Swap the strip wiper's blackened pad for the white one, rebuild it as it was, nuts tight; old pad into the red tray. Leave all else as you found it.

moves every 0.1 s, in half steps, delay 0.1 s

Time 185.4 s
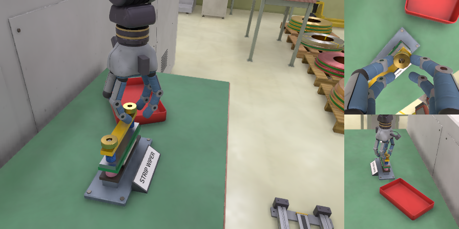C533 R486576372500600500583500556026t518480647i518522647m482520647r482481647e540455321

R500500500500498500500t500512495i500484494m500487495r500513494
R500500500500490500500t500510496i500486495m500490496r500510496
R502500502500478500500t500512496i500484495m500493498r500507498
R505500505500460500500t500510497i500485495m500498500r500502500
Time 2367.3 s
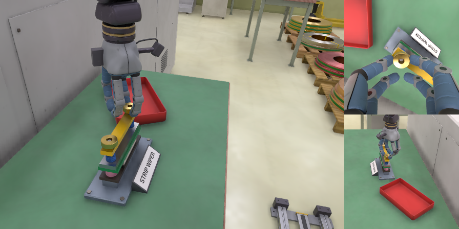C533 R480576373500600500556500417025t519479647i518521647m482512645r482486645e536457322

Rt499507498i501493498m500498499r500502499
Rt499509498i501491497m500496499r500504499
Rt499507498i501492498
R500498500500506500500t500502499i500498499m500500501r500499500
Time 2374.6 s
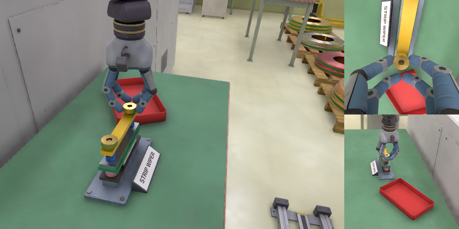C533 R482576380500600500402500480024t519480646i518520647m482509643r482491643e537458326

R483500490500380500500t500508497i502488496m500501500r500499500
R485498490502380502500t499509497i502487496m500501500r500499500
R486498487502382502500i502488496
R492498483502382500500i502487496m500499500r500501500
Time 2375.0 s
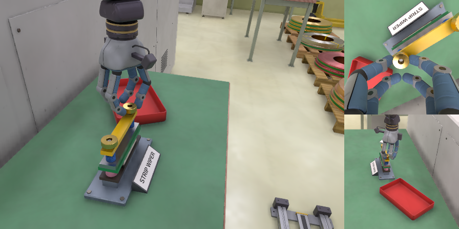C533 R480576378500600500449500414024t519479646i518520647m482509643r482491643e535458325

R494500483500382500500i502487495m500499499r500501499
R500500482500380500500i502487495
R500500482500384502500t500510497i502487496
R502500486502404500500t500509497i502489496m500501501r500499501
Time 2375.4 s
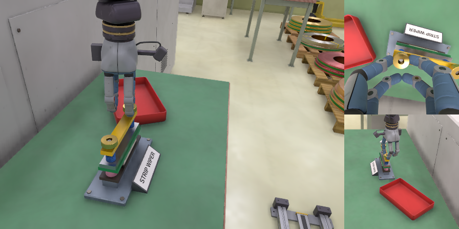C533 R479576375500600500528500404024t519479647i518519646m482508642r482492642e536457323

R503500490500430500500t500511496i502486495m500499500r500501500
R499500494500460500500t499512495i502485494m500497499r500502499
R502500498t499512496i502485495m500497499
Rt499511496i502485495m500499499
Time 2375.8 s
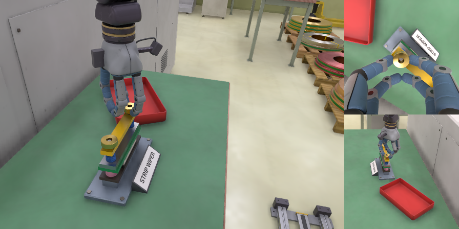C533 R480576373500600500558500418024t519480646i518520646m482507642r482493642e536457322

Ri502485495m500499500
Rt499509498i502488497r500501500
R500500500500504500500t500503499i501496499m500499500
R498500500500512500500t500499500i500501500m500500499r500499500
R496500504500528500500m500501500
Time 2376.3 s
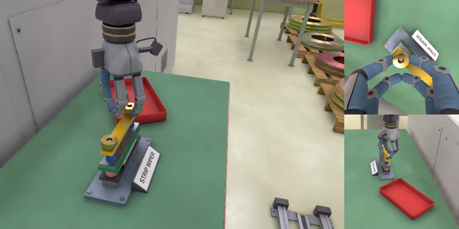C533 R480576373500600500555500416026t519478647i518520647m482507642r482493642e536457322

R497500506500546500500i500501500r500499500
R497500510500572500500t500500499m500502500r500498500
R498500514498596500500t500497499i500502499m500504500r500496500
R500500516498610500500t500493500i500506500m500512502r500489502
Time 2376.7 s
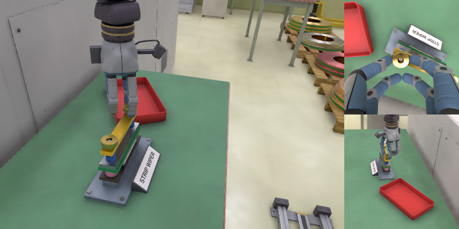C533 R479576375500600500510500401029t519477646i518522647m482509642r482491642e535458323

R502500518498614500500t500492500m500516503r500485503
R506500515500614500500t500496500m500515503r500486503
R510502515500614500500t500500501m500510502r500490502
R512500513500614500500t500502500m500506502r500494502
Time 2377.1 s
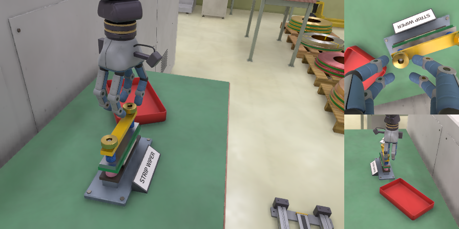C533 R480576378500600500436500423041t519470646i518527647m482525645r482476645e536458325

R513500511498614500500i500501500
R515500506498612500500r500498501
R519500504498612498500
R518502502498614498500
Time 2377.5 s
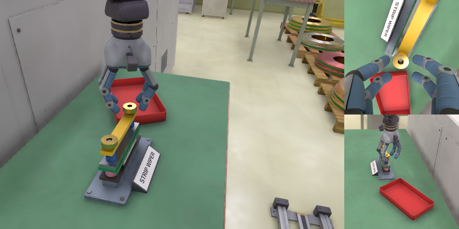C533 R483576380500600500400500491040t519472646i518528647m482528647r482473647e537458326

R518500498500614500500
R515500494500614500500
R513500490500612500500
R511500489498612500500
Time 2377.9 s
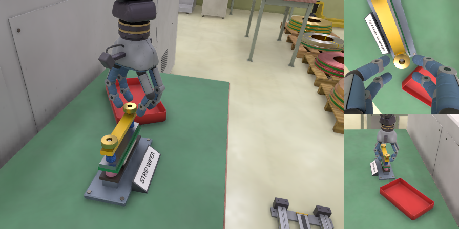C533 R486576379500600500424500565040t519472646i518528647m482528647r482472647e539457325

R509498487498606500500
R507500491500570500500
R502502496500528500500
hold
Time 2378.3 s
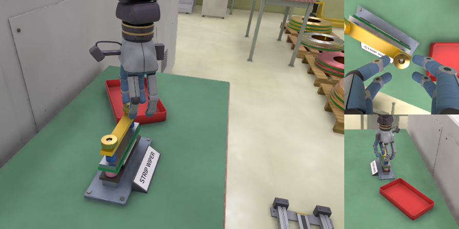C533 R488576377500600500465500594040t519472646i518528647m482528647r482472647e540456323

R500500500500500500500
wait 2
Rt500501500i500498500m500498500r500502500
Rt500505500i500495500m500495500r500505500
Rt500508500m500495500
Rt500504500i500495500m500495500r500505500
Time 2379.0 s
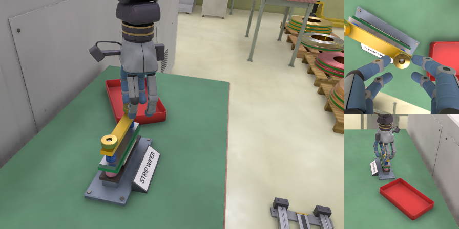C533 R488576377500600500466500594032t519476646i518524647m482524647r482476647e540456323

Rt500504500i500495500m500495500r500505500
Rt500504500i500495500m500495500r500505500
Rt500503499i500494498m500495498r500505498
Rt500506498i500489496m500491497r500509497
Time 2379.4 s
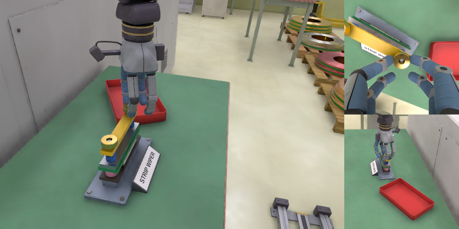C533 R487576377500600500466500594027t519479647i518522647m482519646r482481646e540456323

Rt500509496i500485494m500488495r500511495
R500500502500490500500
R498500502500478500500t500511497i500484495m500492498r500508498
R497500506500458500500m500496499
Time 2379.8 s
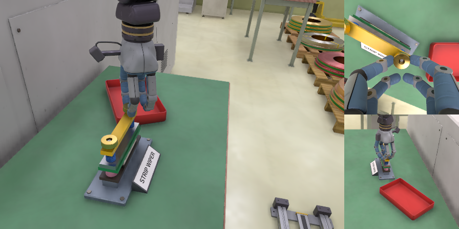C533 R487576378500600500459500591025t519480646i518521646m482508642r482492642e540456324

R495498509500438500500i500484495
R491500511500414500500t499512496i500483494m500497499r500503499
R487500510502396500500t499511496i500485495m500499499r500501499
R485500508502386500500t499509497i500487496m500501500r500499500
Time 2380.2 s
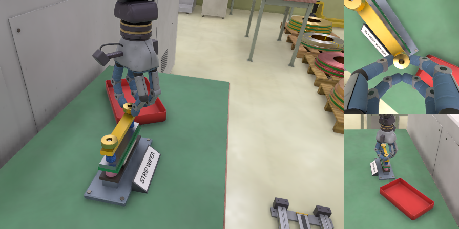C533 R485576379500600500417500556023t519481646i518520646m482507642r482493642e538457325

R485498508502382500500t499508498i500489497m500502501r500497501
R485500506502382500500t499507497i500490497m500503501r500497501
R482500502500382502500i500491497
R482500498500382502500t499507498i500492498m500503501r500498501
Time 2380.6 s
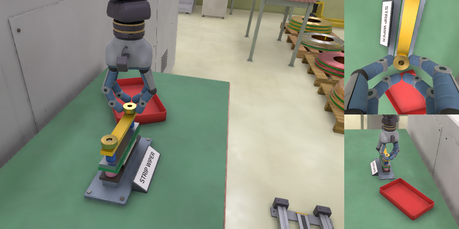C533 R482576380500600500402500478024t519479646i518520646m482509643r482491643e537458326

R483500494502382500500t499509497i501490497m500499500r500501500
R485498490502382500500t499512496i501485495m500495498r500505498
R486500487502382500500t499513496i501485495m500494498
R492500485500382502500t499511496i501487496m500497499r500502499
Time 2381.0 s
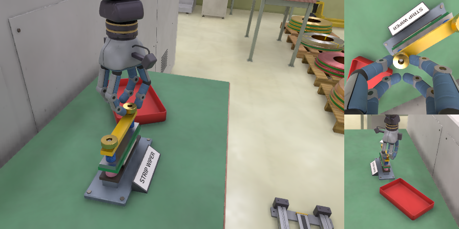C533 R480576378501600500450500414024t519480647i518519646m482507642r482493642e535458325

R492498483500382502500i501487496
R500500480500382500500t499510496i501488496m500501500r500499500
R500500482502386502500t499509497i501489497m500502501r500498501
R502500486502404500500i501491497m500503501
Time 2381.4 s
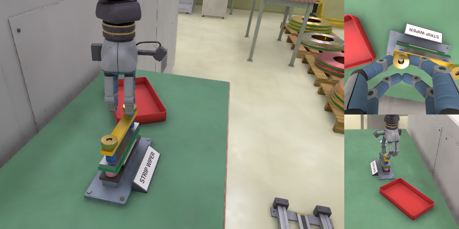C533 R479576375500600500528500404024t519479647i518520647m482508642r482492642e536457323

R505500489500430500500i501490497m500501501
R501500492500460500500i501489496
Rt500508497i501491497m500502500r500498500
Rt500509497i501491497m500501500r500499500
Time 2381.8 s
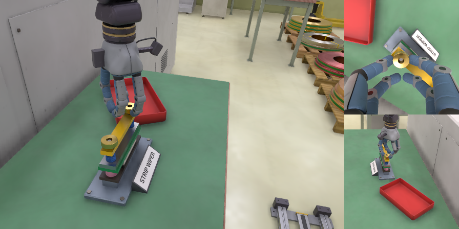C533 R480576373500600500558500419024t519479647i518520646m482509643r482491643e536457322

hold
Rt499508498i501492498m500499500r500501500
R500500500500506500500t500503499i500497499
R498500502500514500500t500499500i500501500m500501500r500499500
R496500504500530500500
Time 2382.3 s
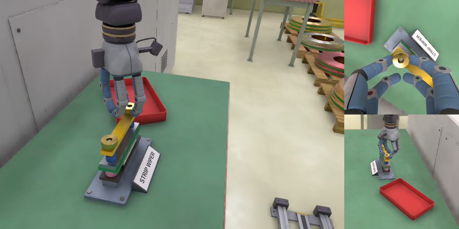C533 R479576373500600500555500416026t519478647i518520647m482509643r482491643e536457322

R497500506500546500500t500499500i500501500m500502500r500498500
R497500510498574500500t500499500i500501500m500502500r500498500
R498500516498600500500t500497499i500503499m500503500r500496500
R500500518498614500500t500493500i500506500m500511502r500489502
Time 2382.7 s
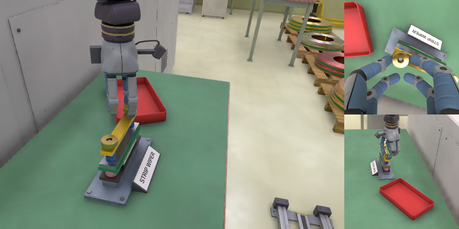C533 R479576375500600500519500402029t519476647i518522647m482511643r482489643e536457323

R502500518500616500500t500494500i500506500m500513503r500487503
R506500515500616498500t500497500m500513502r500488502
R510500515498614498500t499500500m500508502r500492502
R514500513498616500500m500505501r500495501
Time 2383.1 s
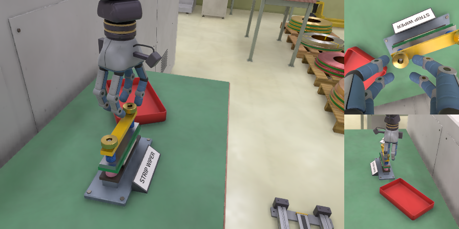C533 R480576379500600500434500424040t519471647i518528647m482525646r482475646e535458325

R515500510500616500500
R515500506500616500500t500501500
R517502504500616500500
R518502500498616500500
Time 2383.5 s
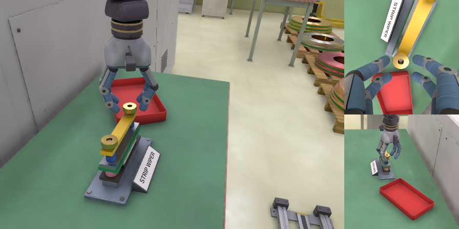C533 R483576380500600500400500496040t518472647i518528647m482527647r482473646e537458326

R518500496498616500500
R515500494498616500500
R515500490500616498500
R513500486500616498500
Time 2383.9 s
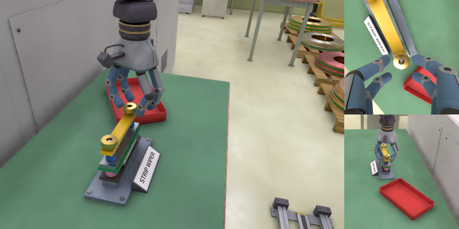C533 R486576379500600500422500562040t518472647i518528647m482527647r482473646e539457325

R508498485500616500500
R504500483498616500500
R502500482498616500500
R500502482498616500500
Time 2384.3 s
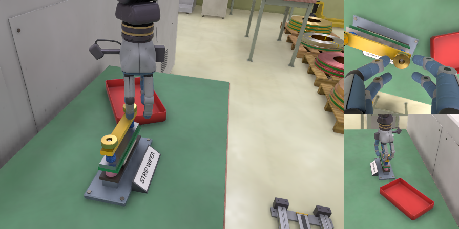C533 R488576376500600500491500600040t518472647i518528647m482527647r482473646e540455323

R496500482500616500500
R492500485500616500500
R488500487500616500500
R487502489498616500500
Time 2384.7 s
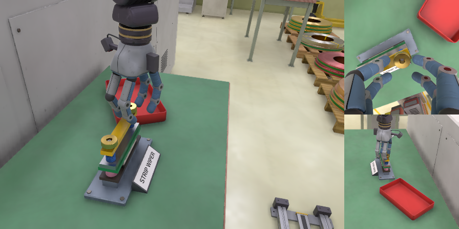C533 R487576373500600501566500575040t518472647i518528647m482527647r482473646e540455321

R483500492498616500500
R483500496498616500500
R482500498498616500500
R482500502498616498500
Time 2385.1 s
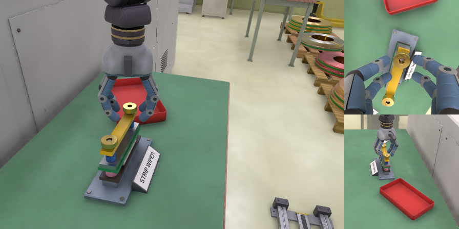C533 R483576371499600500600501493040t518472647i518528647m482527647r482473646e538455321

R484500504500608498500
R490500503500570500500
hold
R500500500500506500500
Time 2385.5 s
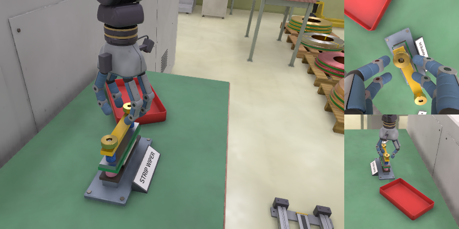C533 R481576372500600500583500445040t518472647i518528647m482527647r482473646e537456321

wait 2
Rt500502500i500498500m500498500r500501500
Rt500505500i500495500m500495500r500505500
Rt500505500
Rt500505500i500495500m500495500
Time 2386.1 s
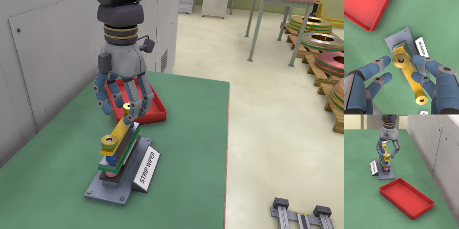C533 R481576372500600500583500444034t518475647i518525647m482525647r482475646e537456321

Rt500505500i500495500m500495500r500505500
Rt500505500i500495500m500495500
Rt500501500i500499500m500499500r500501500
Rt500505498i500493498m500494498r500505498
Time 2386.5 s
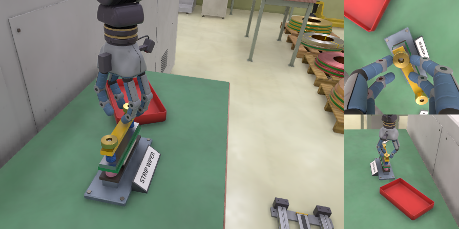C533 R481576372500600500583500444027t518479647i518522647m482519647r482480646e537456321

Rt500509496i500487495m500489496r500511496
Rt500512495i500483493m500485494r500514494
R500500500500498500500i500484494m500489496r500511496
R502500500500490500500t500513496i500483494m500493497r500507498
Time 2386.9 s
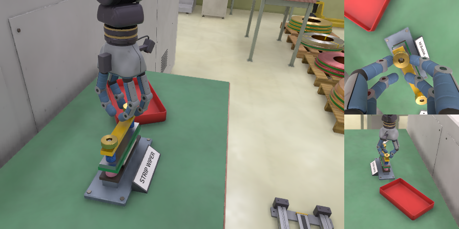C533 R481576372500600500583500445024t518480646i518520646m482508642r482491642e537456321

R504500500500478500500m500497499
R506500497500460500500
R510500497500438500500t500512496
R514500496500414500500t500511496i500484495m500499500r500501500
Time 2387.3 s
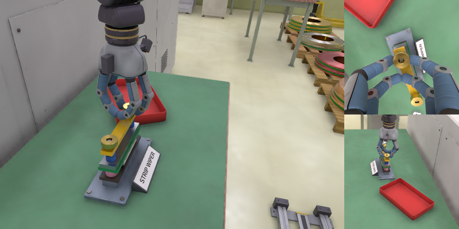C533 R482576372500600500593500463024t519480646i518520646m482506642r482493642e537456321

R516498498500394500500t499510496i500485495r500500501
R516500502502384500500t499510497i500486496m500500501r500499501
R517500504502382502500t499508498i500489497m500503501r500497501
R515500508500380500500m500502501
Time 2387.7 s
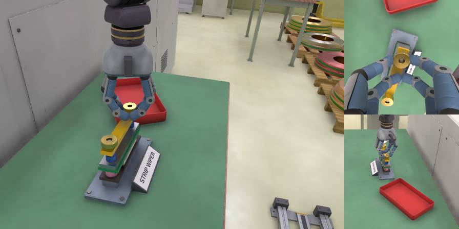C533 R485576372500600500594500534025t519480646i518521646m482507643r482492643e539455321

R513500511500380500500m500502500
R510500517502380500500t500504499i500493498m500506502r500495502
R508498517502382500500r500495502
R504500518500382500500t500503499i501494498m500506502r500495502
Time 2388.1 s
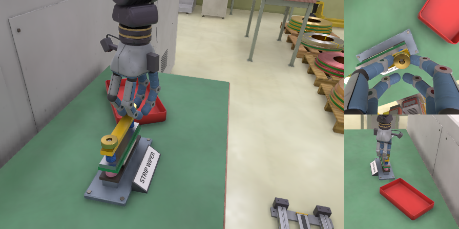C533 R487576374500600500538500592025t519480647i518521647m482511644r482488644e540455322

R500500518500382500500i501494498m500503501
R498500516500380500500i501493498r500498500
R494500517502380500500i501494498
R490500515500382500500
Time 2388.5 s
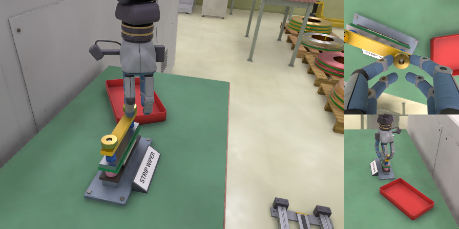C533 R487576378500600500458500591025t519480647i518521647m482515645r482484645e539456324

R489500513500382500500t499506498i501492498m500498499r500502499
R485500508500382502500i501493498
R483498506502380502500t499507498i501491498m500497499r500503499
R482500502502380500500t499506498i501492498m500499500r500501500
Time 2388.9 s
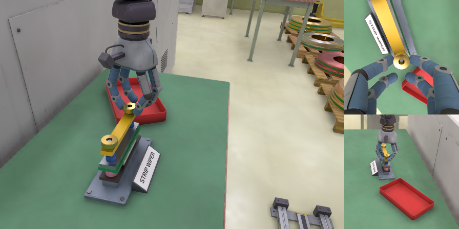C533 R485576380500600500405500531025t519480647i518521646m482513644r482485644e538457326

R482500500502382500500i501492498
R482500498500382500500t499507498i501492498m500499500r500501500
R483500492500382500500t500506498i501493498m500501500r500499500
R485500490502382502500i501493498m500500499r500499500
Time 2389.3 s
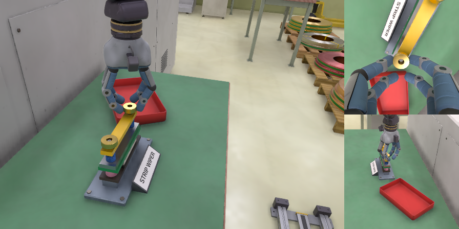C533 R481576379500600500413500450025t518479647i518520647m482512644r482486644e536458326

R488498485502382502500t500507498i502492498m500499500r500501500
R492498483500380500500t499506498i502494499m500501501r500499501
R492500483500380500500t499508497i502492497m500499500r500502499
R498500482500382500500t499507498i502494498m500501500r500499500
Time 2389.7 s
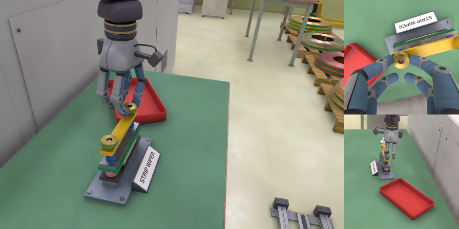C533 R479576377500600500478500402025t519479647i518520647m482513645r482486645e535458324

R500500482502386502500i502493498m500499500r500501500
R504500485502404500500t500508497i502491497m500498499r500502499
R505500489500428500500t500507498i502493498m500501500r500499500
R503500494500460500500i502493498m500501500r500499500
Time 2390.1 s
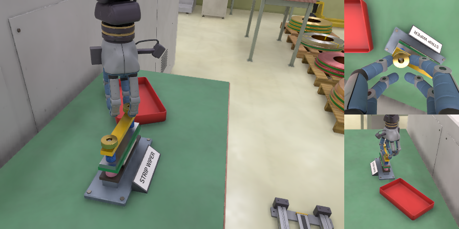C533 R479576374500600501548500413025t518479647i518520647m482512644r482487644e536457322

R502500498i502493498
Ri502493498
Rt499508497i502491497m500498499r500502499
Rt500506498i501493498
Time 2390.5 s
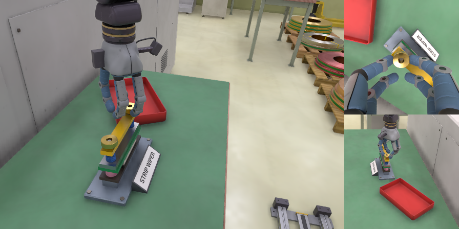C533 R480576373500600500558500419025t519479647i518520647m482513644r482486644e536457322

R500500500500506500500t500502499i501498499m500499500r500501500
R498500502500514500500t500499500i500501500m500501501r500499501
R498500504498528500500m500502501r500498501
R497500506498544500500t500499500i500501500m500503500r500497500
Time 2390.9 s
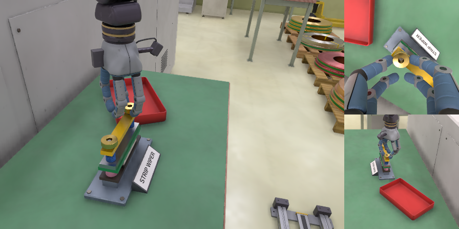C533 R479576374500600500550500413027t519478647i518521647m482512644r482487644e536457322

R497500510500572500500t500499500i500501500m500503500r500497500
R498500514500596500500t500497500i500503500m500504500r500496500
R500500516500608500500t500493500i500506500m500510501r500491501
R502500516498612500500t500495500m500511502r500490502
